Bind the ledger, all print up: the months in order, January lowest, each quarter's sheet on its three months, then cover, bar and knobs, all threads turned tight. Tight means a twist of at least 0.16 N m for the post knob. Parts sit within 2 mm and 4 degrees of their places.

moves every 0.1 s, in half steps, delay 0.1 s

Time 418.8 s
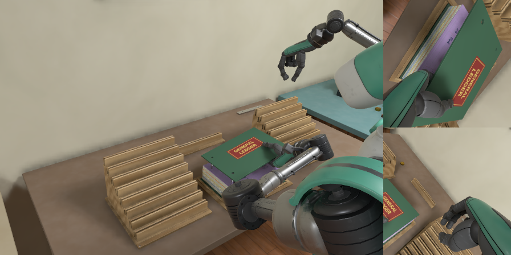C529 R587596519500600500419500558012t515533625i523560625m506561625r490540566l479539560e679586483 L568649491458499591522403509000t515455624i521438624m504445624r488447621l472443610e535632397

L501508498503498504500
L499510497503498504500r500499500
L498514499
L500516500
L500518500
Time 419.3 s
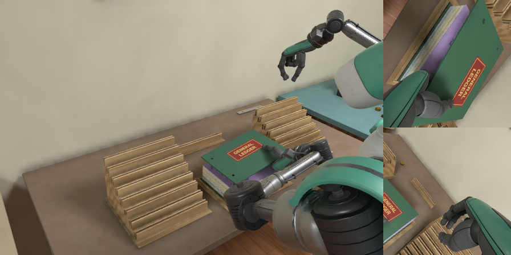C529 R587596519500600500419500558012t515533625i523560625m506561625r490540566l479539560e679586483 L568652491457496590525404507000t515455624i521438624m504445624r488447621l472443610e536632397

L501518498r500501500
hold
L501504498
hold
Lr500499500
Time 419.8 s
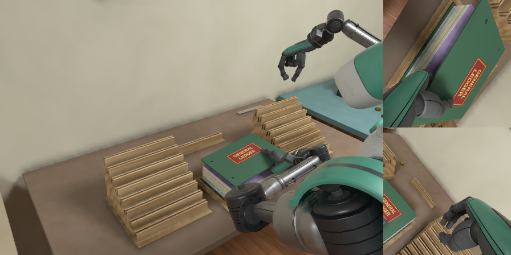C529 R587596519500600500419500558012t515533625i523560625m506561625r490540566l479539560e679586483 L568655491457495590525404507000t515455624i521439624m504445625r488447621l472443610e536634396

L500496500
L500484500
L500472500
L500470500r500501500
L499476502
